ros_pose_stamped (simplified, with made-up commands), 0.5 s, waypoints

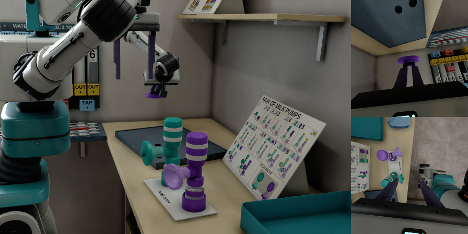R 300 -218 383, 0 0 -100, -99 11 0, 78. L 500 220 253, 9 86 -50, -99 10 0, 15. Base. Camera 41 -1223 529, 35 90 -25, 94 -35 3
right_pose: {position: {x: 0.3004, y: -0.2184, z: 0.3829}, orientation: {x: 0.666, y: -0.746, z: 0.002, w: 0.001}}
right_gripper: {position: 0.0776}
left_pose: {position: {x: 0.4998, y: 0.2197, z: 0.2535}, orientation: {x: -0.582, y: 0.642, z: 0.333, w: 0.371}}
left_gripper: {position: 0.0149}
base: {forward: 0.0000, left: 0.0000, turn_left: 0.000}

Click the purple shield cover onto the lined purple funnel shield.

right_pose: {position: {x: 0.3001, y: -0.2203, z: 0.3827}, orientation: {x: 0.666, y: -0.746, z: 0.002, w: 0.001}}
left_pose: {position: {x: 0.4994, y: 0.2183, z: 0.2535}, orientation: {x: -0.581, y: 0.642, z: 0.334, w: 0.372}}
left_gripper: {position: 0.0069}
base: {forward: 0.0225, left: -0.0030, turn_left: -0.280}
